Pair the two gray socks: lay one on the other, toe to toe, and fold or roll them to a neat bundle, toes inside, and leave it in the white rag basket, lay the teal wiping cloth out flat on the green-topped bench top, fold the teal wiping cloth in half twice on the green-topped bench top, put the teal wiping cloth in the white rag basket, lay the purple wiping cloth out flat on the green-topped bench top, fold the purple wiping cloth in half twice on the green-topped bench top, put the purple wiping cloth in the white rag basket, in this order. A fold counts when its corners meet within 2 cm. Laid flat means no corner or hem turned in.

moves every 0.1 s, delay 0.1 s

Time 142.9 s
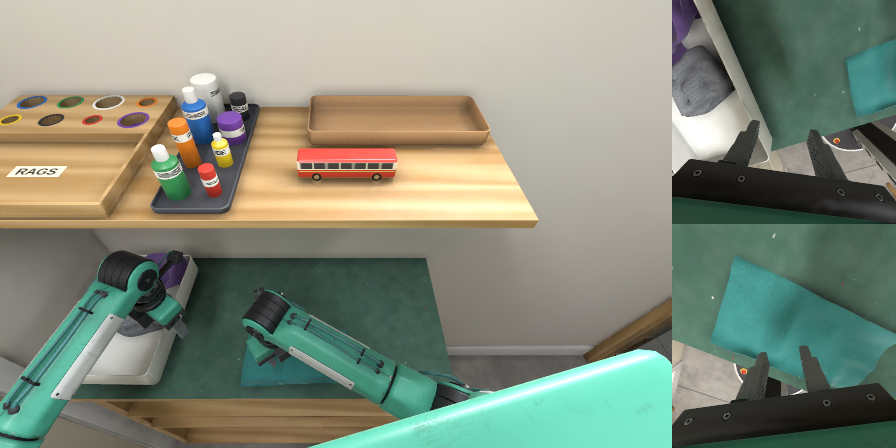C549 R466703322501600500585499553038e549657278 L408681333500600499586499449059e379638245

R493500500501506500500e503493524
Re513492530
R502500500500500501507e512491530
R488502501500511500500e492490521
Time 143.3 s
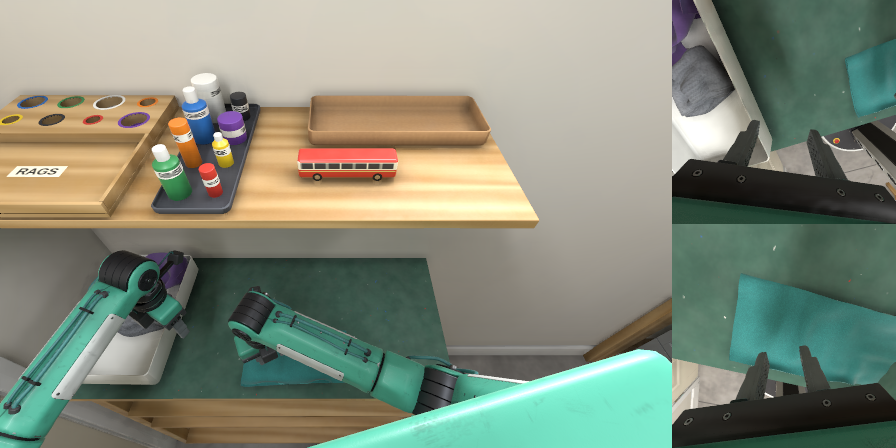C549 R462704323502600501591498542038e546654284 L408681333500600499586499449059e379639245

R470505502500525499505e466492505
R465509501500528499500
R471513500500524499500e465493496
R483518500500515499500e479492505
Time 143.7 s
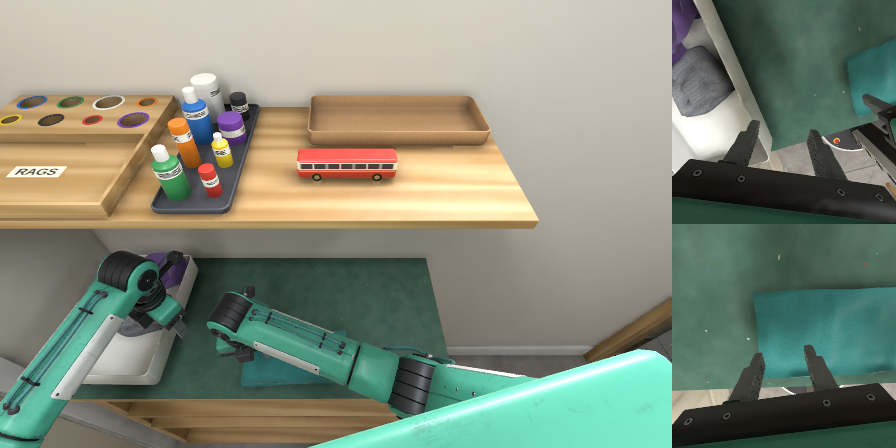C549 R450707324504600500599496510049e536650288 L408681332500600499586499449059e379638245

R495521501501507500500e490494506
R501518501
R501512499
R500506498
